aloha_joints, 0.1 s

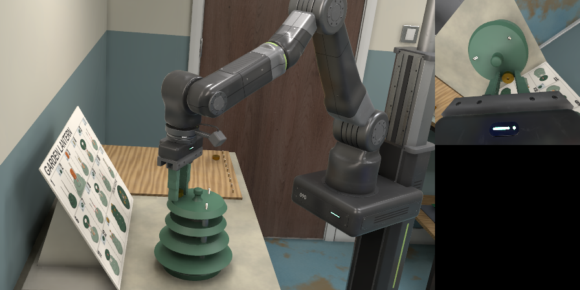R joints -10 48 61 0 71 -109, 674 39 994, 0 0 -100, 87 49 -1, 31. Torso joints 483. Base. Camera 1223 917 1478, -56 -76 -34, -82 56 9
[-0.170, 0.844, 1.068, -0.002, 1.233, -1.907, 0.28, 0.483, 0.000, 0.000, 0.000]

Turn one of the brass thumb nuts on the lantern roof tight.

[-0.168, 0.843, 1.070, 0.003, 1.226, -2.389, 0.28, 0.483, 0.000, 0.000, 0.000]
